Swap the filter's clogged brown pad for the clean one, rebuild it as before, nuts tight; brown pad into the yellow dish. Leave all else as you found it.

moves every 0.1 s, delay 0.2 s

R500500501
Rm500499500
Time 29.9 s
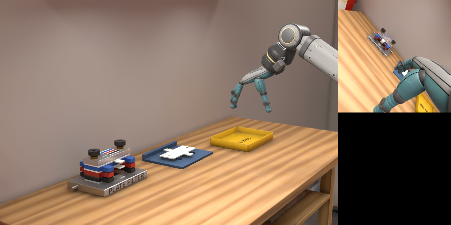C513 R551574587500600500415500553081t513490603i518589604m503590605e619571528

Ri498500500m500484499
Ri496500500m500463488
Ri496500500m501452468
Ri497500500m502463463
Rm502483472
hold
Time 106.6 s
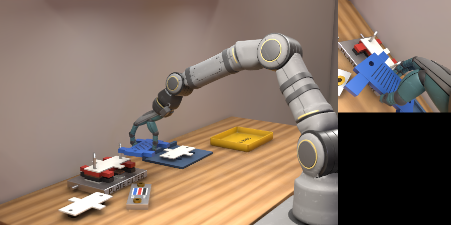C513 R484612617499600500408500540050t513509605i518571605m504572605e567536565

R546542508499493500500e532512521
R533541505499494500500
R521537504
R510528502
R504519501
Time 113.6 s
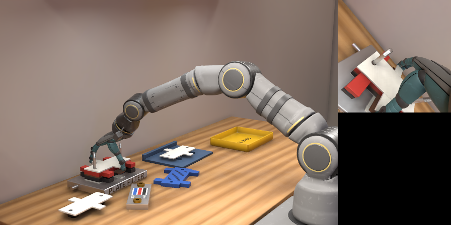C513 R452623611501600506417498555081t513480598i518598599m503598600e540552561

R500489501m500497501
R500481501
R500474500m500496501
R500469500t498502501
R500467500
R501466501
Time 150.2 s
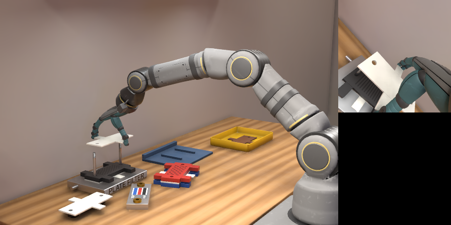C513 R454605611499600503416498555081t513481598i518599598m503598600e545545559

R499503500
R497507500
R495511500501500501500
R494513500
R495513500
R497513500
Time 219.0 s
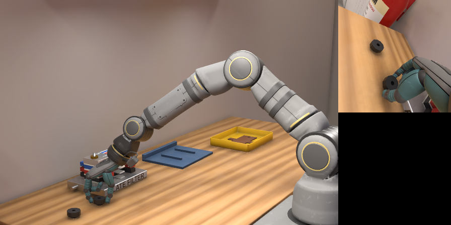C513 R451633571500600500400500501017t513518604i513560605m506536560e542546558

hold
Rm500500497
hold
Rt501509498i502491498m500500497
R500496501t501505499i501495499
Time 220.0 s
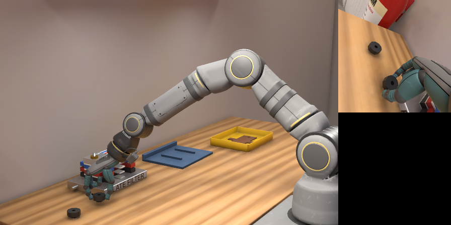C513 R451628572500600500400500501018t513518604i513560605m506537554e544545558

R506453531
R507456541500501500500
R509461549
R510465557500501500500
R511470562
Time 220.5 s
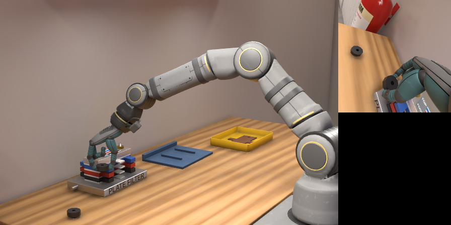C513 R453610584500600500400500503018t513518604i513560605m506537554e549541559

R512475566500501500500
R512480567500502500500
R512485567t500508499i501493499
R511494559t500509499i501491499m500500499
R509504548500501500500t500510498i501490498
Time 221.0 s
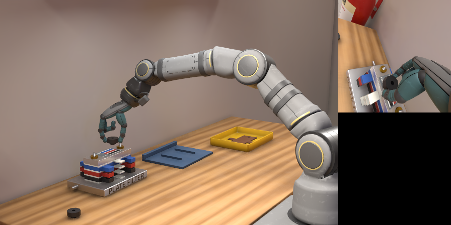C513 R458600610500600500400500505018t513518604i513560605m506537554e549549569

R507513533t500511498i501489498
R504517520t501513497i501488497
R502515509t501511498i501490498
Rm500501499
hold
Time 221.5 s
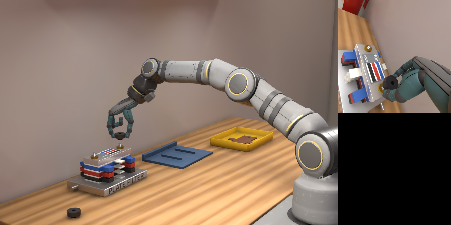C513 R460604624500600500400500505017t512519604i512560605m506537553e546560575

hold
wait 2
R500500501500500501500
R499502501499500501500
R499504501
R499505500
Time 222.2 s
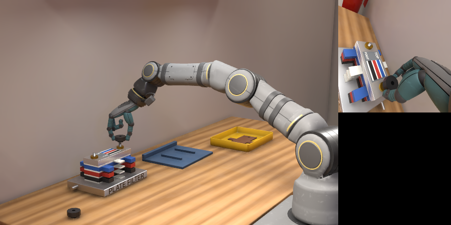C513 R460605624500600500400500506018t512519604i512560605m506538553e546560575

R500506500
R500505500
R500504500
R500502500
hold
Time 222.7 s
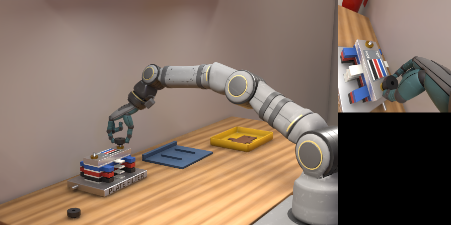C513 R460608624499600499400500506018t512519604i512560605m506538553e546561575

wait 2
R500501500500521500500
R500501500500543499500
R500501499500561499500
R501501500500564500500t502509498i501492498
R501499501500548501500t501503500i500497500
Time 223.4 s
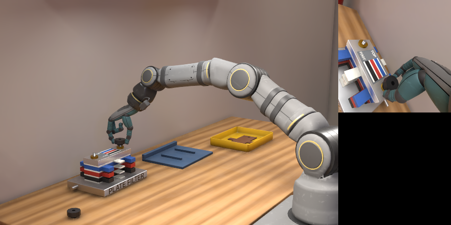C513 R460608624501600499408501539017t511519604i513559605m506538553e546552569

Rt501499500i500501500
Rt501497500
Rt501497500i500501500
Rt501497500i500502500
Rt500494500i500506500m500499501
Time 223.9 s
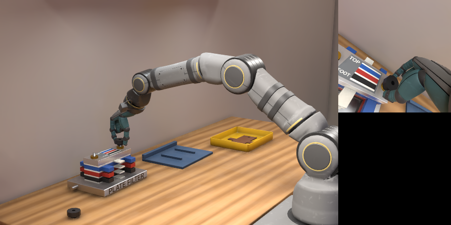C513 R460608624499600499432500573020t511517604i513561605m506538553e542548560

Rt501492500i500509500m500499505
Rt501493500m500498506
Rm500499506
Rm500500505
hold
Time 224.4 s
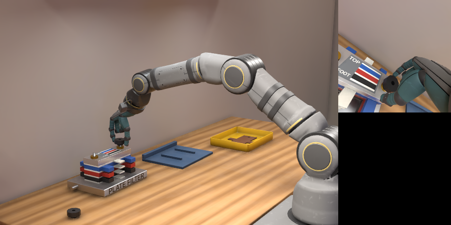C513 R460608624499600499432500573032t512509604i512570605m506536558e542548560

R503500500m500500503
R514499496
R526498493501500499500
R531497490
R528498490
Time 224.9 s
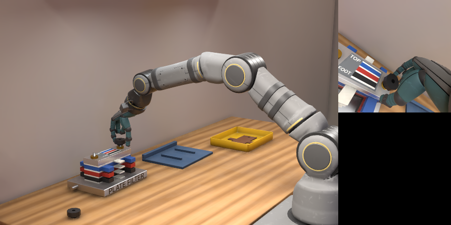C513 R463608623499600499432500573033t513508604i512571605m506536562e544545558

R519499488
R510499485500500500500i501493500
R500499483i501493500
R492500483
R484500485i502497501
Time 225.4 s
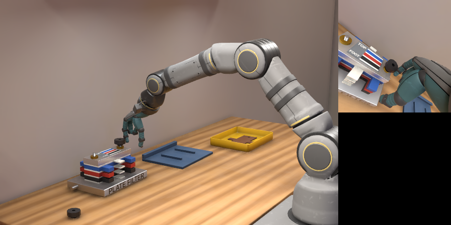C513 R471608618500600500432500573033t513508604i512570605m506536563e549538554

R478500489i502500501
R475501495i502503501
R477501503i501507500
R483502510i501510500
R490501516i500511500
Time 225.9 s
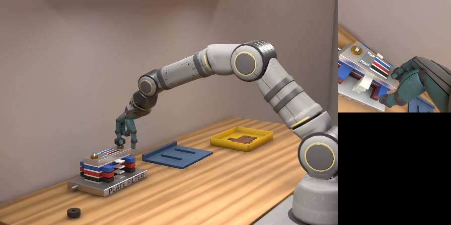C513 R464607614500600500432500573029t513508604i514562605m506536563e545541553

R500500518i499510500
R507500518i499508500
R516500516
R522500513
R524500506i498497500
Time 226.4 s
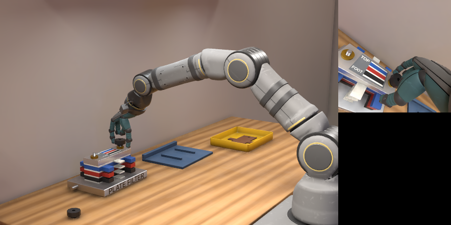C513 R462608620500600500431500573036t513508604i515577605m506536563e544544556

R523500498i498493500
R517500491i498490500
R510499486i499489500
R500499483i500489500
R492500483
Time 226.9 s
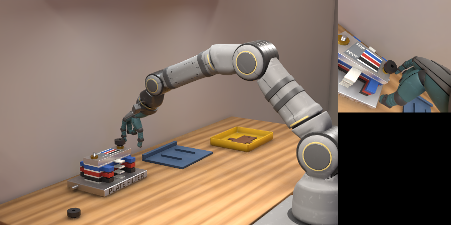C513 R471608620500600500432500573035t513508604i511575605m506536563e549539555

R484500485i502494501
R478500489
R476501496i502501501
R477501503i501505501
R483502510i501508501
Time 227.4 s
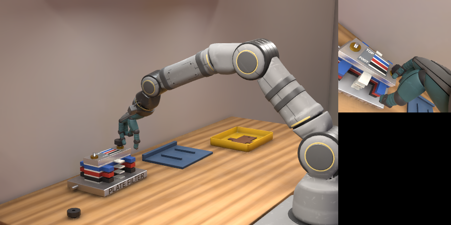C513 R465607614500600500432500573028t513508604i513561605m506536563e546540552

R490502515i500511500
R500501518i499511500
R508500518i499510499
R517500517i498508499
R522500513
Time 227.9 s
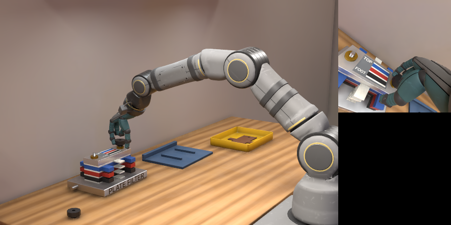C513 R461608618500600500431500573034t513508604i515572606m506536563e543544556

R524500506i498498500
R522500498i497494501
R517500491i498491501
R511499486i499489501
R501499483i501489501
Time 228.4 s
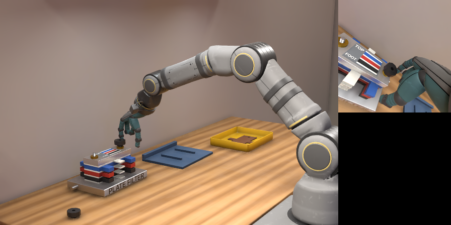C513 R470608621500600500432500573037t513508604i511578605m506536563e548540555

R494500484i502493500
R491500488i502495500
Ri502499500
Ri502502501
Ri502504501
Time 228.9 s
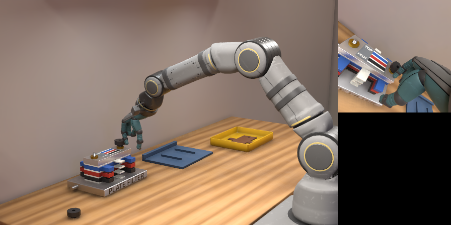C513 R469608615500600500432500573030t513508604i512565605m506536563e548538552

Ri501505501
Ri501506500
Ri501507500
Ri501507500
Ri501508499
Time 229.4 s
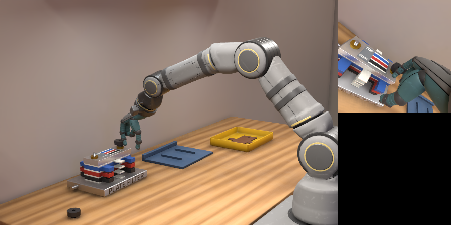C513 R469608615500600500432500573030t513508604i513566606m506536563e548538552

Ri500509499
Ri500510499
R497501501i500511500
R491501500i500511500
R483500499i500512500
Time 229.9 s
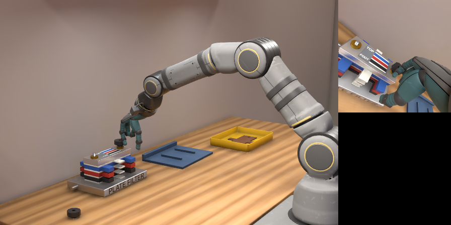C513 R469608615500600500432500573031t513508604i513567605m506536563e548538552

R478501501
R477501506i499514499
R483501513i499514498
R491500517i498511498
R501500518i498506499
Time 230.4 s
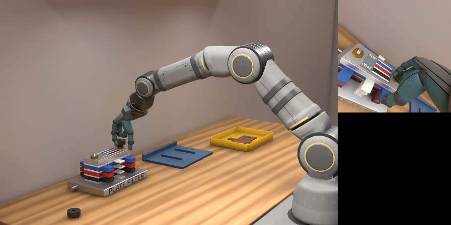C513 R462608615500600500432500573035t513508604i514575605m506536563e544542554

R508500517i499495501
R515500514i500491501
R520499510i500491501
R523500504i500492500
R523500497i500490500
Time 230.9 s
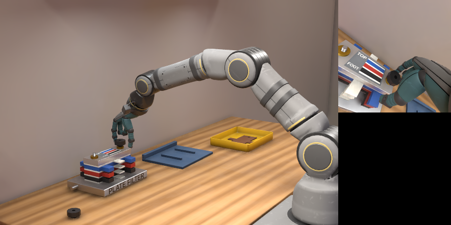C513 R464608621500600500432500573037t513508604i513578605m506536563e545543557

R517500490i501489500
R510500485i501489501
R500500483i501491501
R492500483
R484500486i501498500
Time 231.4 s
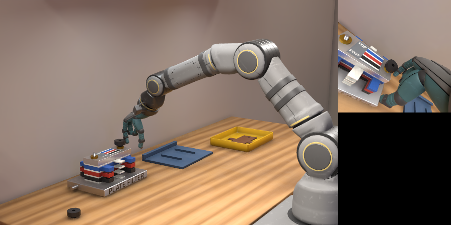C513 R471608618500600500432500573031t513508604i512567605m506536563e549538554

R479500490i501502500
R477500496i501505500
R478501503i501508500
R483501510i501510500
R490501515i500512500
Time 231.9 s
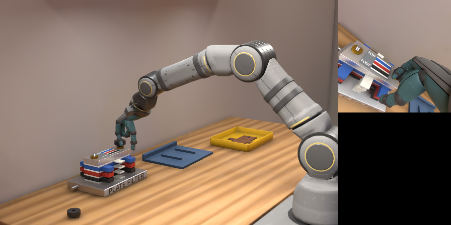C513 R463608614500600500432500573028t513508604i514561605m506536563e545541553

R500501518i499511500
R509500518i498509500
R517500516
R521500513
R518500508i497498500
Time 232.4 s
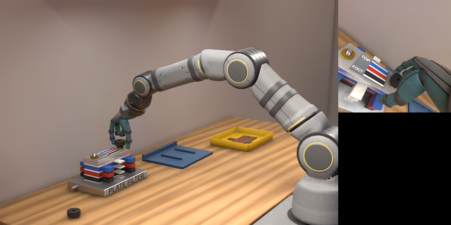C513 R462609620500600500431500573036t513508604i514577605m506536563e544544556

Ri498494500
Ri499492501
Ri500490501
Ri501491501
Ri501492500
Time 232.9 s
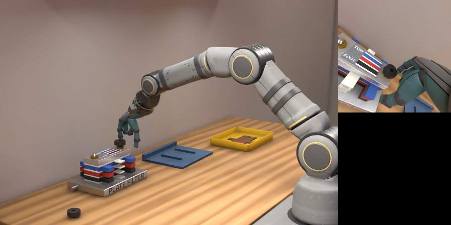C513 R467609622500600500432500573035t513508604i511575605m506536563e546542557

R504500498i502492500
R510500495i502492500
R513499491
R511499486i502493500
R504499484
R496500483
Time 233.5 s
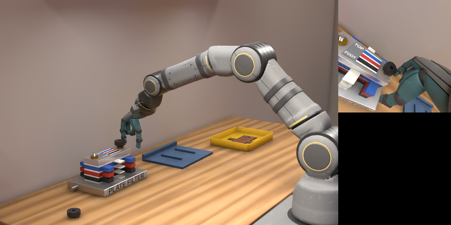C513 R470609621500600500432500573032t513508604i512569605m506536563e548539555

R488500485i501500500
R481500488i501502500
R477500493i501504501
R477501500i501507501
R480501507i500510501
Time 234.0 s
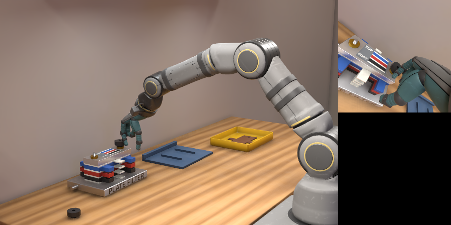C513 R467608615500600500432500573028t513508604i513562605m506536563e546539552

R487501513i500511500
R495500517i499511500
R504500519i498509499
R512500518
R520500515
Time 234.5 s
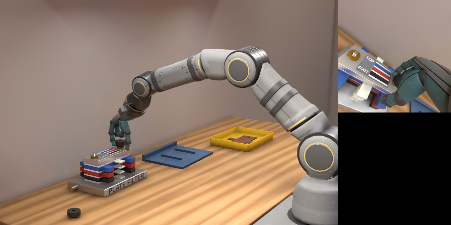C513 R461609617500600500432500573033t513508604i515570606m506536563e543544556

R516500514i497500500
R503501515i497496500
R489501513i498492500
R482501507i500494500
R485501502500489500500t500504500i501495500
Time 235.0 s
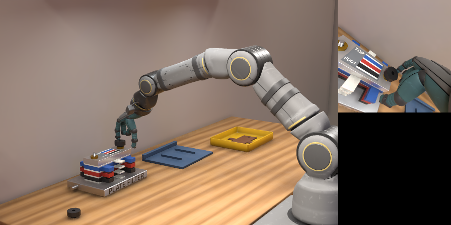C513 R465609623500600500432500573036t513508604i512576605m506536563e544545559

R492501498500469500500i501494501
R497500499500449500500i501494500
R499499501500437500500t500502500
R500497502500444502500t501511499i501488499m500500498
R501497503500463502500t500502500i500497500m499500500
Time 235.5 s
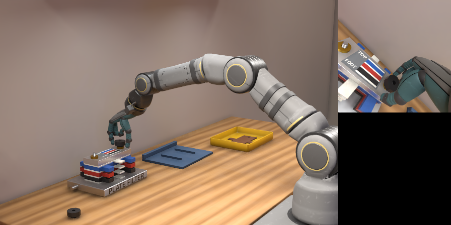C513 R460610623502600500411501546028t513511604i513567605m506536563e546552569

Rt500499500i500502500
Rm500500501
Rt500509499i500491499m500500499
Rt501520496i502479496m500500497
Rt500504500i500497500m500501500
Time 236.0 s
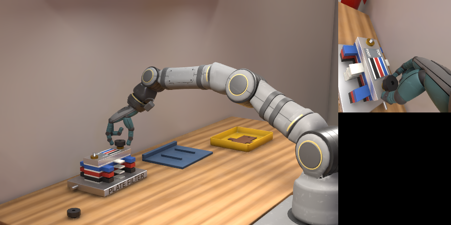C513 R460609624500600500400500506025t513513604i513565605m505536562e546560575

Rt500503500i500497500m500500501
Rt502513497i502487497m500500499
Rt503523493i503477493m500500497
Rt503525492i503475491
Rt503526492i503475491m500500497
Rm500500497
Rt504526491
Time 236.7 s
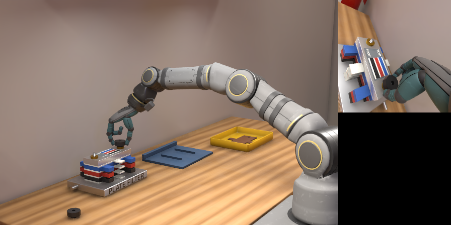C513 R460609624500600500400500506016t512520604i513559605m505537559e546560575

Ri502475491m500500497
hold
R500500499500502500500
R500500499500513500500t504525491m500501498
R500500500500526500500
R500500500500537500500
